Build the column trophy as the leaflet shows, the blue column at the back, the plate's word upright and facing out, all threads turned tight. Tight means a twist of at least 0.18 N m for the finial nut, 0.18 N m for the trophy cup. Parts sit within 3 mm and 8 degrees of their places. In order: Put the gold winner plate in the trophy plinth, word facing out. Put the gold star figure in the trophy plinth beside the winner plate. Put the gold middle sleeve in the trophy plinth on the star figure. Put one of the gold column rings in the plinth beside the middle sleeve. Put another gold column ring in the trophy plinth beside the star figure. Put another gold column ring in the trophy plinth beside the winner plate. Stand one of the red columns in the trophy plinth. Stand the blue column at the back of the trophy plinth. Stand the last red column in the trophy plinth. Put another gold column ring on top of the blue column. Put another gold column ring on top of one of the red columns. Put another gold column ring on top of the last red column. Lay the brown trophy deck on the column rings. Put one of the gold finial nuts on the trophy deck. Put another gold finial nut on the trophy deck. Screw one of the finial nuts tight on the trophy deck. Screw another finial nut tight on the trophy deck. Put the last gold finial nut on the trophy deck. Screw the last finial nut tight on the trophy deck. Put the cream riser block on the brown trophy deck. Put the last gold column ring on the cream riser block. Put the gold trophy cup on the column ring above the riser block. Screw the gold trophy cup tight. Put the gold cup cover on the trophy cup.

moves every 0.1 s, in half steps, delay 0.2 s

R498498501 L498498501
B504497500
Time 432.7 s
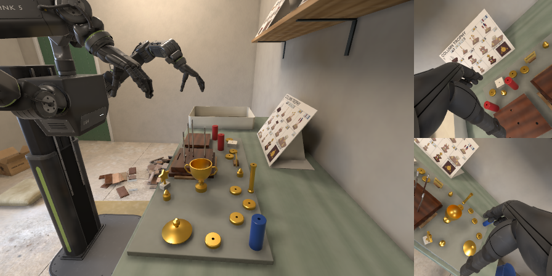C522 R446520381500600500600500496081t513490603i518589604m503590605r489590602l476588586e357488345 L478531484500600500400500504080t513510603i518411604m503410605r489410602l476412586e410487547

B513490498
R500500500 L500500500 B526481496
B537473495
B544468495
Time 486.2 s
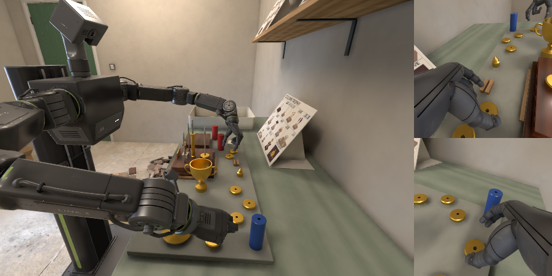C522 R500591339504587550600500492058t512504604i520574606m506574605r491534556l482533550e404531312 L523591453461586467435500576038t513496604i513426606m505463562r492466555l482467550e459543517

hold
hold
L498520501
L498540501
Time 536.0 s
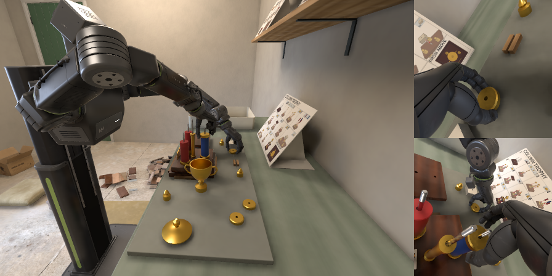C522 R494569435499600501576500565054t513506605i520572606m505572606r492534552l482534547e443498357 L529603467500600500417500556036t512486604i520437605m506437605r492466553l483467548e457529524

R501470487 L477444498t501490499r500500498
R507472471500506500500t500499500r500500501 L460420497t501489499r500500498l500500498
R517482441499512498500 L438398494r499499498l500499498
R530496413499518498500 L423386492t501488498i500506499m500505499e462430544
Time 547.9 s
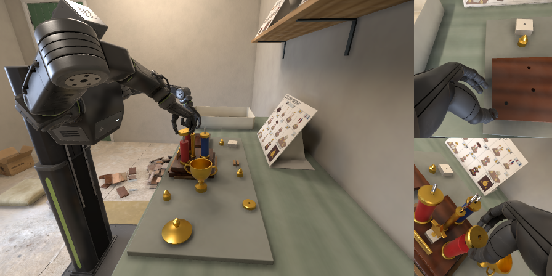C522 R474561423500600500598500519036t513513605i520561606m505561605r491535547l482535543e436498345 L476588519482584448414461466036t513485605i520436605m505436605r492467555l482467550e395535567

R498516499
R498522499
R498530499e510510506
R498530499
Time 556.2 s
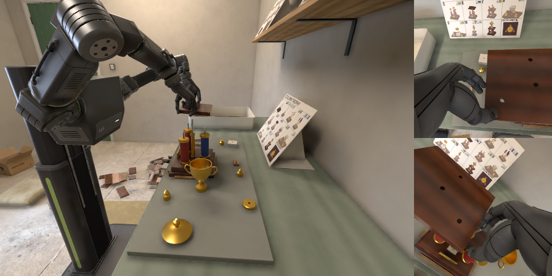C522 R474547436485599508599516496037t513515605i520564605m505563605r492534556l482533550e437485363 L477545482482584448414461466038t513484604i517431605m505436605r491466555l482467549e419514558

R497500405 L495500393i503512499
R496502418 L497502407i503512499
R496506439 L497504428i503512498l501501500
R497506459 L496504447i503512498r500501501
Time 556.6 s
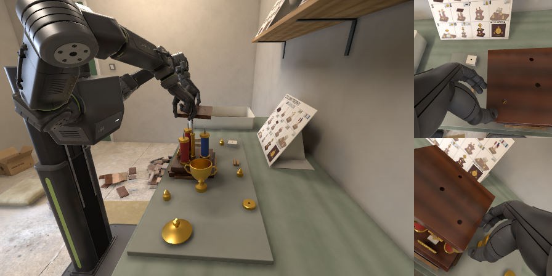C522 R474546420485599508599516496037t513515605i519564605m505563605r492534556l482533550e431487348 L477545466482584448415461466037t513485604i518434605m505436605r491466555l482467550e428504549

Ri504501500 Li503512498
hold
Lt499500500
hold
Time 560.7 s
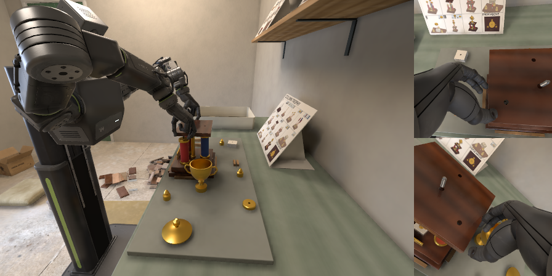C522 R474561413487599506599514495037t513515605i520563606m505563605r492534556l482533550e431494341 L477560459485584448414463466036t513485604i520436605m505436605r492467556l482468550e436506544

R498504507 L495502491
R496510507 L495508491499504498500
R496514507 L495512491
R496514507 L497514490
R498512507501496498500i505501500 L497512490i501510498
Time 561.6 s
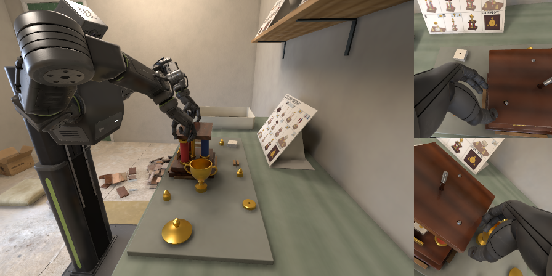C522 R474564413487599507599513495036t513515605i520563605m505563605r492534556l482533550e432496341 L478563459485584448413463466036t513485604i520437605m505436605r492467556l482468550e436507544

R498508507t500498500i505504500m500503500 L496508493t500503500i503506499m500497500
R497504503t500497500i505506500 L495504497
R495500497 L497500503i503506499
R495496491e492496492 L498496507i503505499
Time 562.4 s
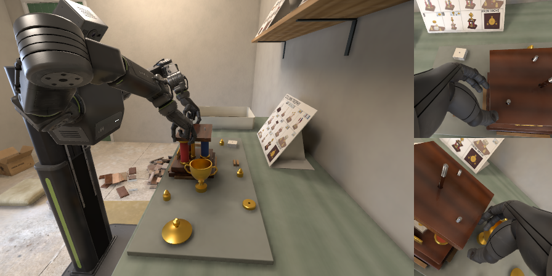C522 R474566411487599507599513496043t513512605i523568605m505566605r492534556l482533550e432497340 L477564460485584448413463467039t513488604i522439604m505433605r492467556l482468550e436508545

Ri496497500 Li498494501
hold
Ri497498500 Li499497500
R498498499t500501500 L498498501t500499500i499500500m500501500
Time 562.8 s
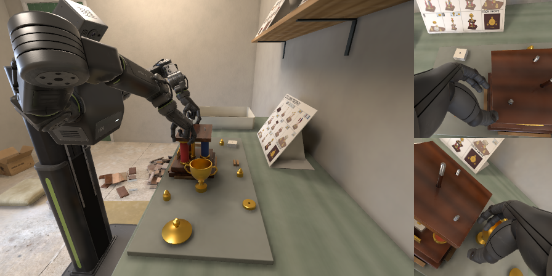C522 R474565411487599507599513497044t513512605i523569605m505566605r492534556l482533550e431497339 L477564461484584448413464467041t513488604i521436605m505433605r492467556l482468550e435509546

R497492497500496500500t500505499i499498500m500497499r500500499l500500499 L501492504502500499500
R495488491499490498500t500501500i500499500m501500500r500499500 L507488509504496499500
R493488475499480498500 L520490521510492497500
R488496458499468496500m500501500 L535500536515486494500e500488494
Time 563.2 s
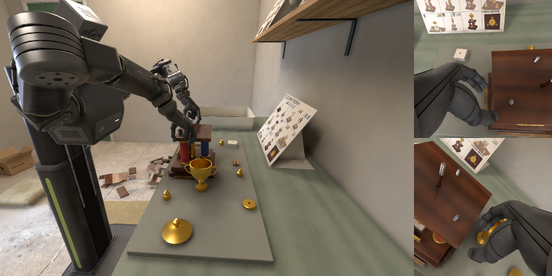C522 R474565410487599507599513497039t513514604i520566605m505565605r492534555l482533550e431497339 L478564461485584448413464467041t513487604i520434605m505434605r492467556l482468550e435509546

R486506442498460494500r500501500 L553516550523480494500
R484518434498454492500 L567532560529474492500
R481526433498452492500 L575548562533472493500
R480534435498450492500 L580560563536470494500
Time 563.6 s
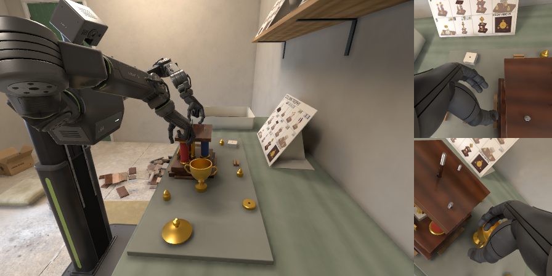C522 R472565403489599504598510517041t513513605i520566605m505566605r492534555l482533550e423501329 L485565468491589455415470456040t513487604i520435605m505434605r492467556l482468550e436507545

R477542440498450494500 L581568559538468496500
R477550446498450494500 L580572555538466496500e558508438
R475556455500450494500e446568455 L581574552539466498500e561512429
R473560462500450492500 L581574552537466500500e562518425
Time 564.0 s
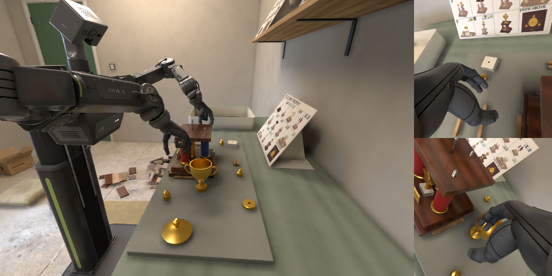C522 R470570394492600501592507539041t513513605i520566605m505566605r492534555l482533550e416508321 L496573477498595470422480441040t513487604i520435605m505434605r492467556l482468550e440508541

R471562464500450492500e452566468 L581570552536466502500e560520419
R473562464500450494500e453562472 L576562549534466503500e556512412
R475562461502450493500 L562546543528472503500e545512423
R476558459502452493500 L544532531521480500500e531510441
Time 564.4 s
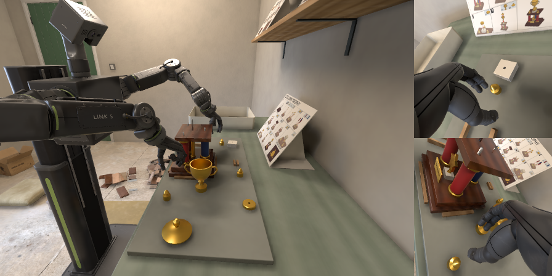C522 R466580387496600499576504564041t513513605i520566605m505566605r492534555l482533550e405521314 L510586486500600491436493423040t513487604i520435605m505434605r492467556l482468550e451511527

R480550466502460493500 L526516520512488499500
R485538475501470496500
R492524486501480496500
hold
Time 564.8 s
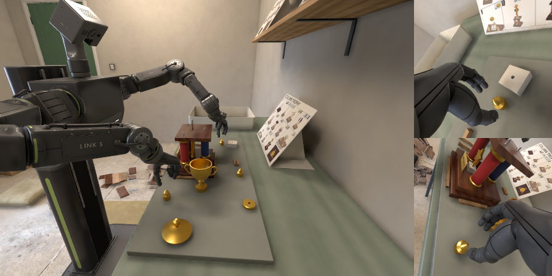C522 R463588382499600500561501579041t513513605i520566605m505566605r492534555l482533550e400526311 L516590490500600499443499418040t513487604i520435605m505434605r492467556l482468550e455511521

R498504499
hold
hold
hold
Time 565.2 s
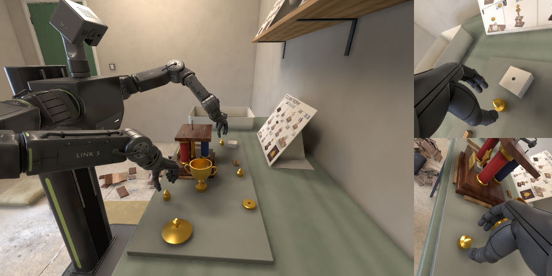C522 R463591380500600500556500583041t513513605i520566605m505566605r492534555l482533550e399528311 L517590491500600500444500417040t513487604i520435605m505434605r492467556l482468550e455512520

hold
hold
R497498505
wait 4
R499510502499500502500 L499512502
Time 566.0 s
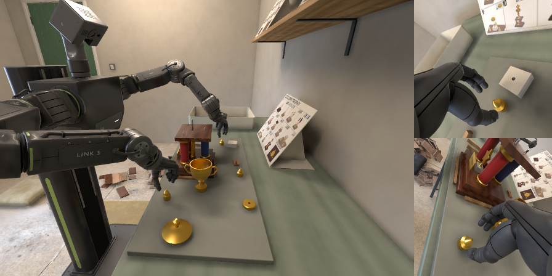C522 R463590381500600500556500583041t513513605i520566605m505566605r492534555l482533550e399528311 L517590491500600500444500417040t513487604i520435605m505434605r492467556l482468550e455512520

R499524502 L498524507501500502500
R499542502 L498542507
R499552502e516520504 L499554504e505522496
R498552501 L499554502e513528486
R496546501t500503500i500497500m500498500 L498548501t500497500i500503500m500503500e513528486
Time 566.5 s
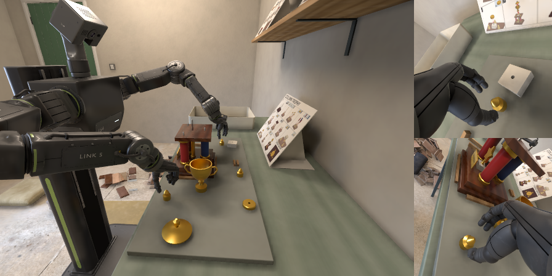C522 R463593381499600500556501583041t513513605i520566605m505566605r492534555l482533550e400528311 L517593491500600500444500417040t513487604i520435605m505434605r492467556l482468550e456513520

R496534501t500505500i500495500m500495500 L498534501t500495500i500505500m500505500
R498522501t500505500i500495500 L498524501i500505500m500505500
R498512501t500505500i500495500m500495500 Lt500496500i500505500m500505500
Rt500505500i500495500m500495500 Lt500497500i500505500m500505500
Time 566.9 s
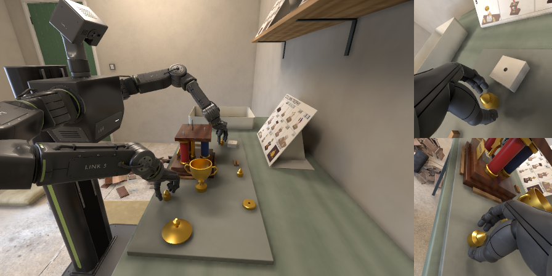C522 R462601381499600500556501583036t513515605i520563605m505563605r492534555l482533550e402531312 L517601491499600500444500417035t513485604i520437605m505437605r492467556l482468550e457517518

Rt500505500i500495500m500496500 Lt500497500i500505500m500505500
Rt500505500i500495500m500495500 Lt500497500i500506500m500505500
Rt500505500i500495500m500495500 Lt500497500i500506500m500505500
Rt500501500i500499500m501500500 Lt500499500i500506500m500505500
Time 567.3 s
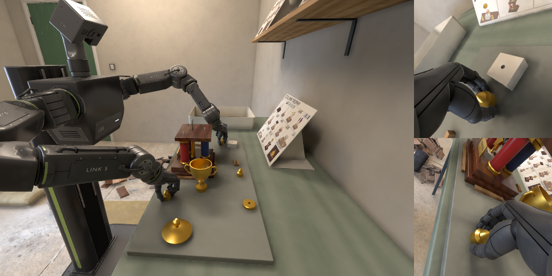C522 R462603381499600500556501583024t513521605i520557605m505557605r492534555l482533550e403531312 L517603491499600500444500417025t513481604i520444605m505443605r492467556l482468550e458518518

Rt500508498i499497499m500498499r500500499 Lt500497499i500502499m500501499
Rt501515496i499494498m500495498r500500497l500500498 Lt501489498i499504498m500503498r500500498l500499499
Rt502519493i499491497m499492496l501500498 Lt501482495i499507497m500506497l500500498
Rt502517494 Lt501482495i498508497m500507497r500500497
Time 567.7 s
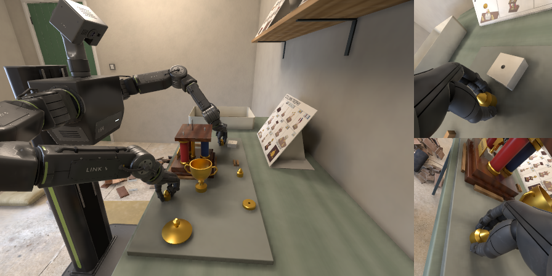C522 R462603381499600500556501583021t513522605i520555606m506556605r492534555l482533550e403531312 L517603491499600500444500417021t513481604i520448606m505447606r492467556l482468550e458518518

R499496502t502518494i498489497m500490497r500500498l501501498 L496496501t502482495i498510497m500509497l501500498
R499486502m500491497r500500498 L496486501r500500498l501499498
R500470506r500500498l500500498 L496472499r500500498
R500442516500496500500 L487448489500504500500r500500498l500500498
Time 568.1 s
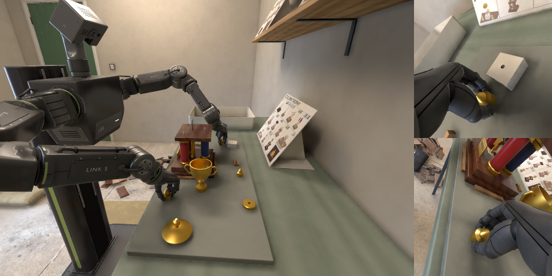C522 R463603381499600500556501583019t513524604i520555605m505555605r492534552l483533547e403531312 L517603491499600500444500417018t513478604i520447605m506447605r492467553l482467548e458518518

R502416531500490500500i499490497r500500498l500500498 L473426476500510500500
R507392548500478500500 L455410458500522500500r500500498l500500498e477440515
R509378562500466500500 L441400446500532500500e471420506
R513372571500458500500r500501498l500501499 L430396434500540500500e465408499
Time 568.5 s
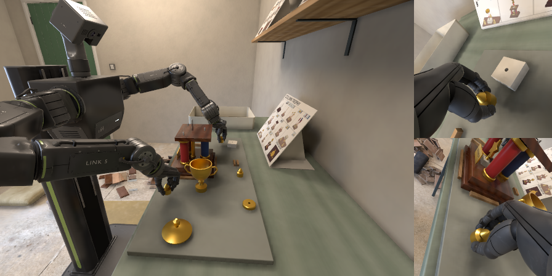C522 R463596383499600500555501584019t513524604i520555606m505555605r492534550l482533545e402530312 L515597490500600500442500418018t513478604i520448605m506447605r492467551l482467545e456515519

R517372576502454499500 L424396430500542500500r500499498l500499499e461410501
R524378585502452499500 L420398429500544500500e457416502
R530386593502452499500 L417398432501546502500e451412495
R534402607500452500500 L414402430501546502500e448416494
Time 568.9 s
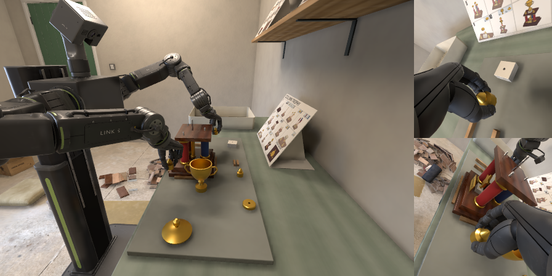C522 R465577392499600499538501593019t513524604i520555605m505555605r492535548l482534544e410523315 L506581481500600500428500430018t513478604i520448605m506447605r492466549l482466544e451502520

R536416616500452500500r499501499l500501499 L411406427499546502500e450424493
R530436616502456499500 L409416419499546502500e457436487
R523452606502462499500 L410426415499544502500e457432471
R514472581502472499500 L416442415501540502500e464440460
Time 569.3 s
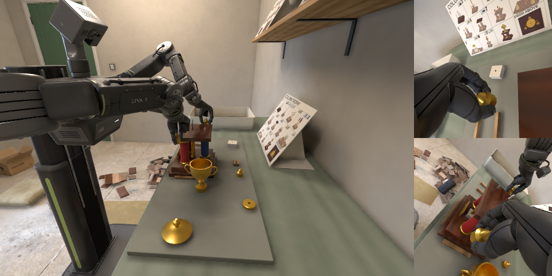C522 R470561407499600499513501599019t513524604i520555605m505555605r492535547l482535543e425515326 L494566470501600500414501449018t513478604i520448605m506447605r492466548l482466543e444489520

R507486554502482499500 L426456419501536502500e474452459
R502496529502490499500 L443474437501526502500e487472466
L462488454
L478498475
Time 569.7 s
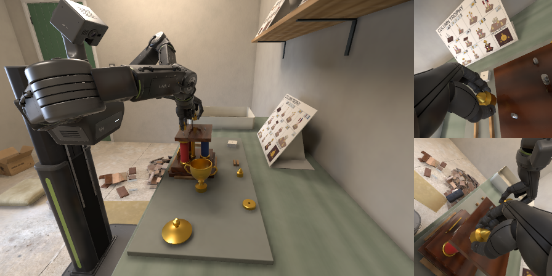C522 R474555421499600499495501600019t513524604i520555605m505555605r491536547l482535542e436512337 L481556457500600500405500469018t513478604i520448605m506447605r492466548l482466543e438480515

hold
hold
hold
hold
